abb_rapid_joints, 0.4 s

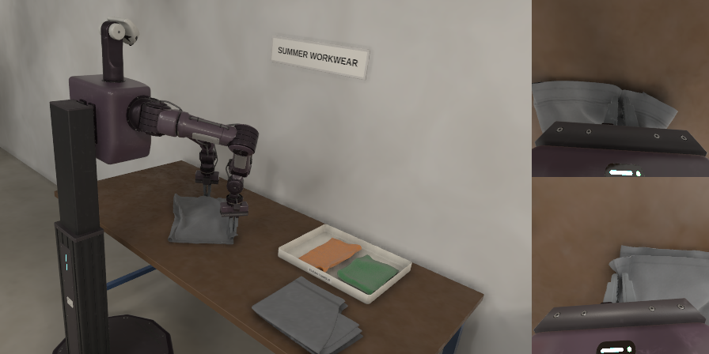R joints 79 52 -121 96 -51 -11 -105, 414 -286 841, 0 -1 -100, -83 55 0, 6. L joints 73 0 -114 42 -60 -1 -1, 575 63 837, 8 7 -99, 67 -74 0, 8. Torso joints 854. Base. Camera -808 -1480 1757, 71 60 -36, 67 -74 8
T_ROB_R: MoveAbsJ [78.8,52.2,-120.9,96.0,-51.0,-11.1,-104.5], vmax, fine, tool0;
T_ROB_R: g_MoveTo 6.2;
T_ROB_L: MoveAbsJ [72.8,0.2,-114.2,42.3,-60.3,-0.9,-0.7], vmax, fine, tool0;
T_ROB_L: g_MoveTo 7.9;
Set_torso [854.1];
Set_base [0.0,0.0,0.0];

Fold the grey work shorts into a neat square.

T_ROB_R: MoveAbsJ [82.9,55.5,-119.2,103.1,-56.5,-11.9,-101.2], vmax, fine, tool0;
T_ROB_R: g_MoveTo 7.0;
T_ROB_L: MoveAbsJ [76.7,5.9,-111.6,53.1,-63.7,-3.6,2.7], vmax, fine, tool0;
T_ROB_L: g_MoveTo 6.5;
Set_base [-0.2,0.0,0.0];
